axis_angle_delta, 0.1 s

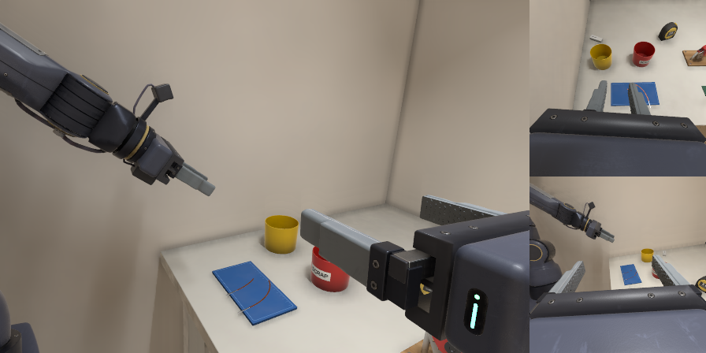R 451 -73 288, -6 99 -10, 100 6 -2, 110. L 392 301 201, 80 10 -59, 8 -99 -6, 34. Camera 277 -252 384, 37 88 -28, 93 -37 6

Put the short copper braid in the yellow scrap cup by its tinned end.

right position: 0.0 0.1 0.0; rotation: -0.22 -0.78 0.58 0.1
left position: 1.2 -2.0 -5.0; rotation: -0.41 0.90 0.15 6.7; gripper: 2.2
